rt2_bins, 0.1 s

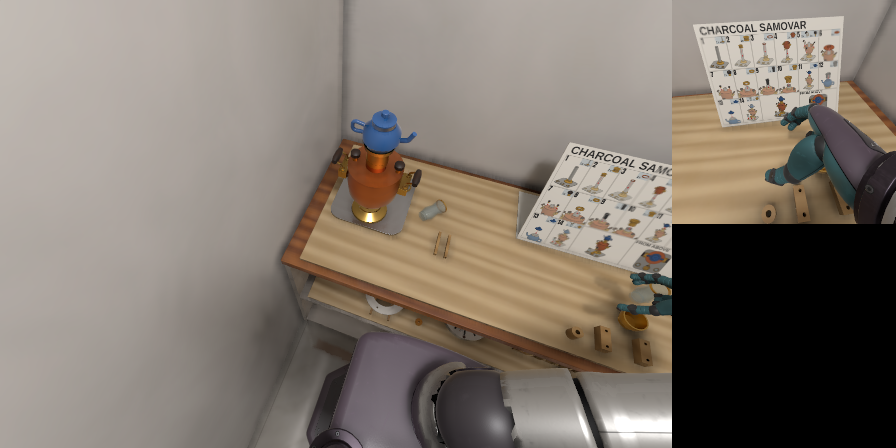R 459 -382 162, 25 55 -80, 91 -41 0, 76, tips 15 1 125, 24 92 126, 6 92 125, -10 40 66, -21 39 60. Base. Camera 5 175 857, 48 18 -86, 35 -94 0

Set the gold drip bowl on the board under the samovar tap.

0 125 110 117 130 127 121 53 128 128 128 128 128 128 128 128 128 128 128 128 128 128 128 128 128 128
